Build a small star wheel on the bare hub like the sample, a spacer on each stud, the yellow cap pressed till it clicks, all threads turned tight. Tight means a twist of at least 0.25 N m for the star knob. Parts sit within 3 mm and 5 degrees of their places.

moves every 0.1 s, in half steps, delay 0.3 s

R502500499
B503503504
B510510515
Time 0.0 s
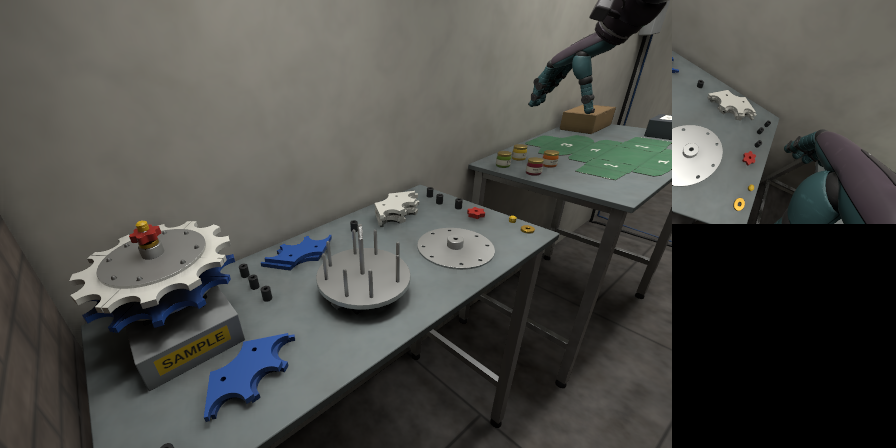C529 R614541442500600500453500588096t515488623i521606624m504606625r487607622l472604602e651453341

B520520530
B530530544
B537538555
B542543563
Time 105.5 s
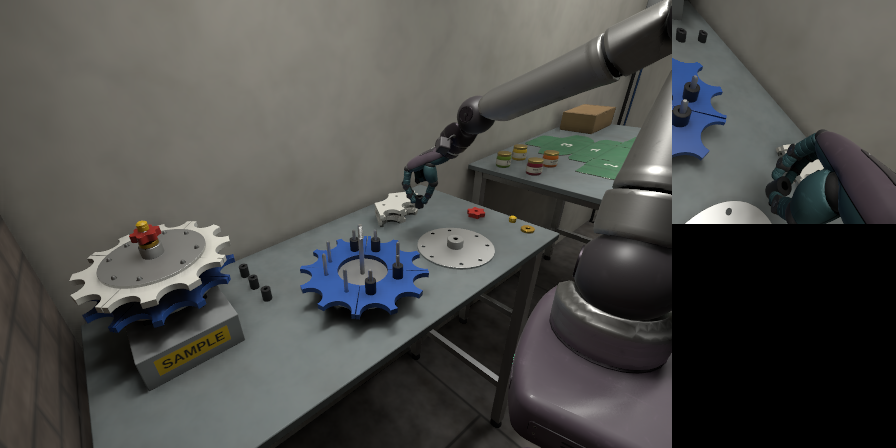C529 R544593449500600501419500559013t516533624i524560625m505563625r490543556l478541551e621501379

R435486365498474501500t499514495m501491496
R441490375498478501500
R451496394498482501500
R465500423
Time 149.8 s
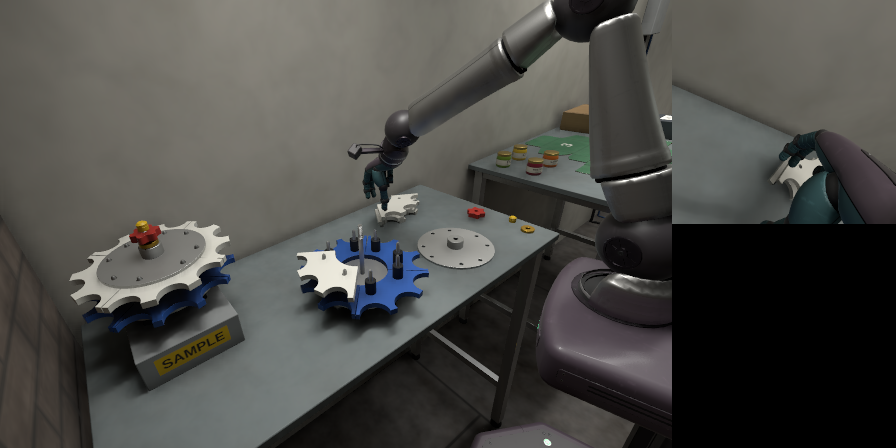C529 R521598465501600500465500594071t515504624i524589626m506590625r490540566l479539560e593496398

R554530612503454501500
R553526605503462501500e608600605
R545520587503472501500e585590581
R531512556501482502500e555564550
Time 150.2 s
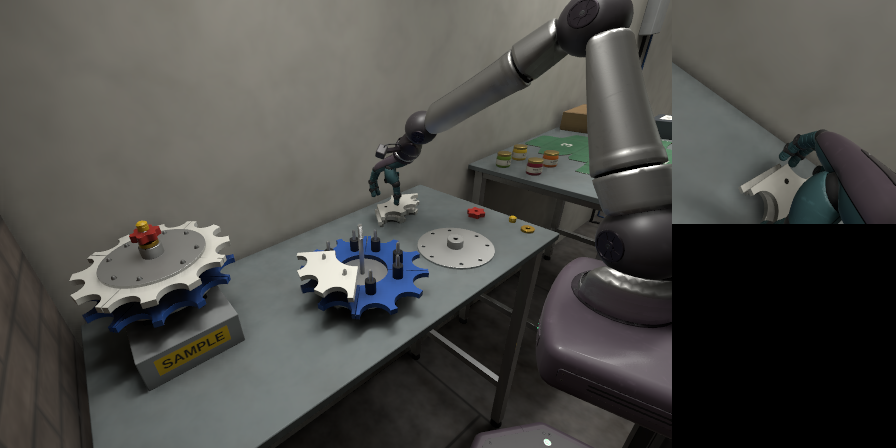C529 R528604482500600500440501580071t515504624i524589626m506590625r490540566l479539560e605505414

Re527534524
hold
R502498499
hold
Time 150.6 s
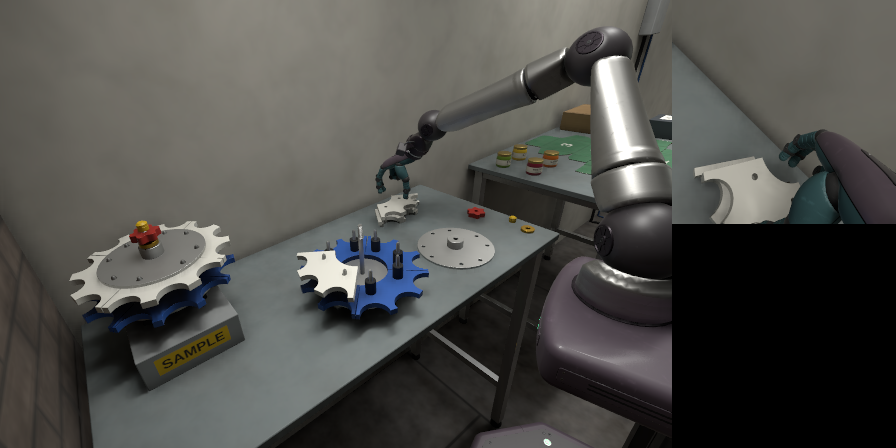C529 R535608497500600500427500568071t515504624i524589626m506590625r490540566l479539560e620519429

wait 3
R500498496
R499498494
hold
hold
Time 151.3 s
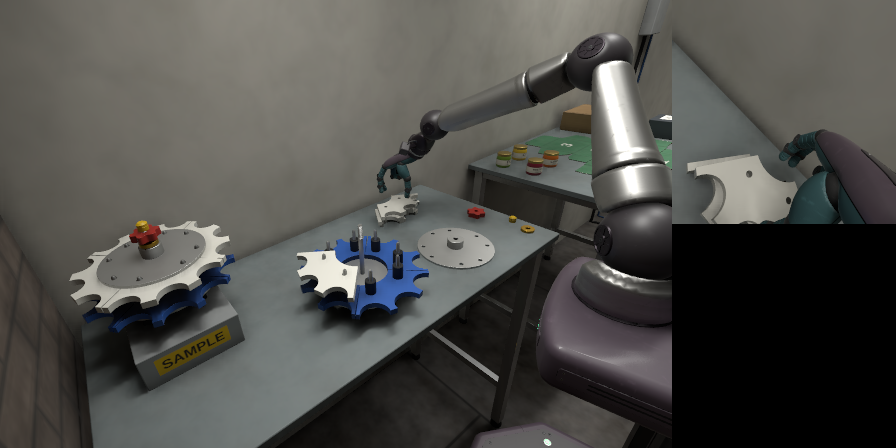C529 R536608498499600500425499567071t515504624i524589626m506590625r490540566l479539560e621520430

hold
hold
R503518501
R505536504500502500500
R505552504
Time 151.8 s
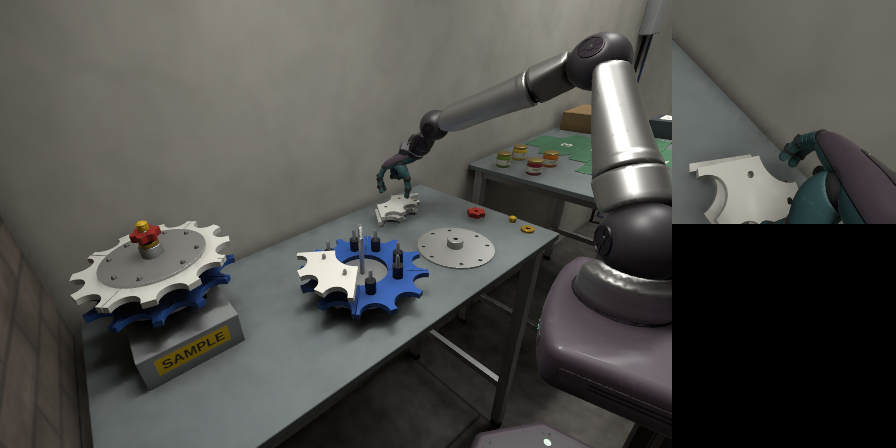C529 R536608498500600500425499567071t515504624i524589626m506590625r490540566l479539560e621520429

R504552503
R502542499
R504526498t500506500i500495500m500494500
Rt500512500i500489500m500488500
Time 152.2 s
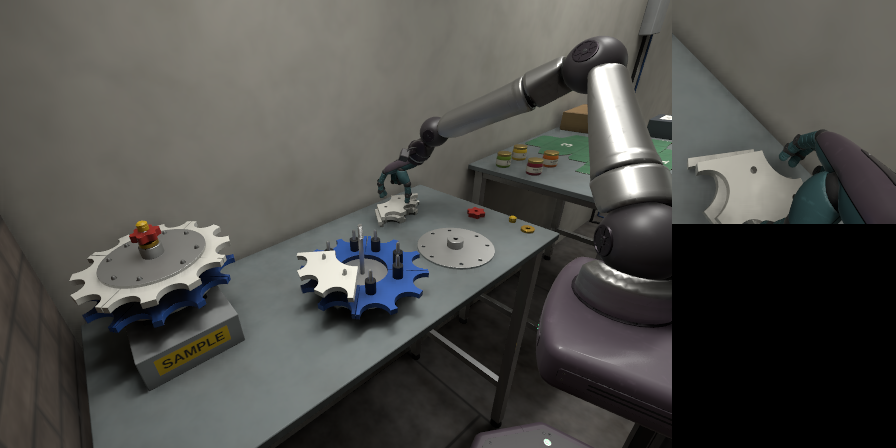C529 R536613498500600500426500567071t515504624i524589626m506590625r490540566l479539560e620522431

R501502497i500489500
Rt500502500i500502500m500501500
Rt501512500i499500500m500498499r500500498l500500498
Rt501522498i499494500m500493498r500500497l501500497
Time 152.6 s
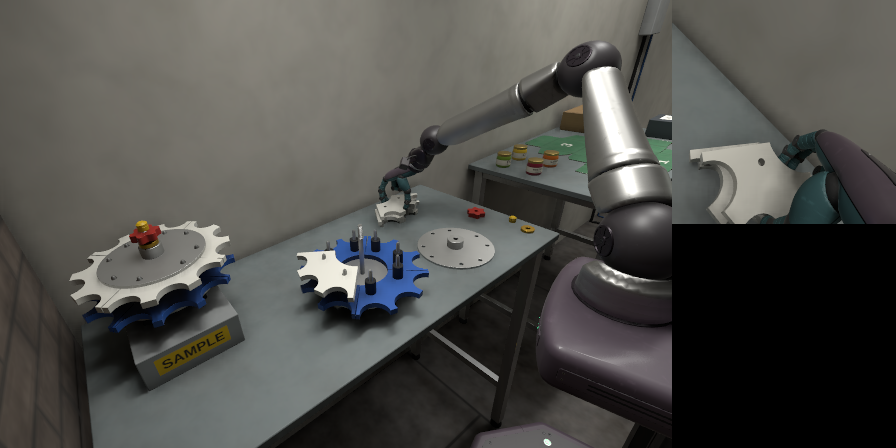C529 R537618498499600500426499567059t515509624i524583626m506583626r490540566l479539560e619523432

Rt502524497i499489499m499489498
Rt502526495i499485498m499485497r500500497l501501497
Rr500500497
Rm500485497l501500498
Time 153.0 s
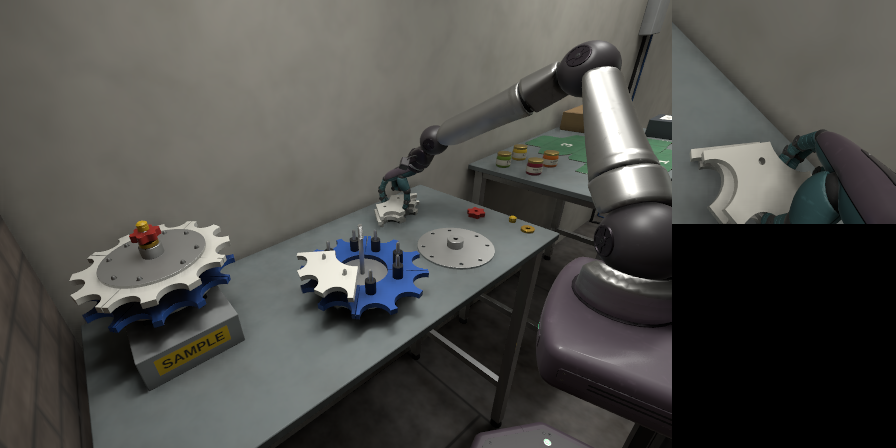C529 R536618498500600500426500567058t515512625i523585626m507584625r490540564l479539558e619523432

Rt502526495r500500497l500500498
R501488497500498500500
R500470496500494500500r500501497l500500498
R496454489500484500500
R491450480500470500500t501527496r500501498l500501498
R484454470500458500500
